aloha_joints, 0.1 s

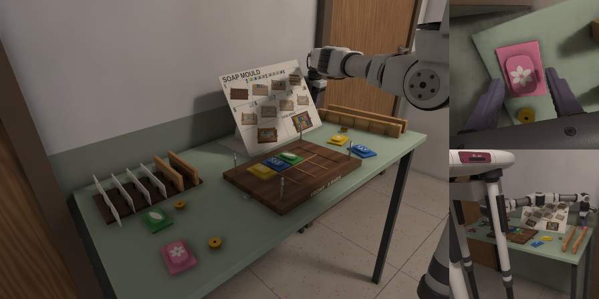R joints 18 90 99 36 87 79 42, 842 -419 47, 13 -3 -99, -98 11 -13, 50. Torso joints 640. Base. Camera 70 677 445, 73 -53 -44, -61 -79 -7
[0.310, 1.576, 1.734, 0.635, 1.525, 1.375, 0.735, 0.45, 0.640, 0.000, 0.000, 0.000]

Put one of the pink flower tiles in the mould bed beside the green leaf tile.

[0.310, 1.571, 1.735, 0.630, 1.527, 1.371, 0.739, 0.45, 0.640, 0.000, 0.000, 0.000]
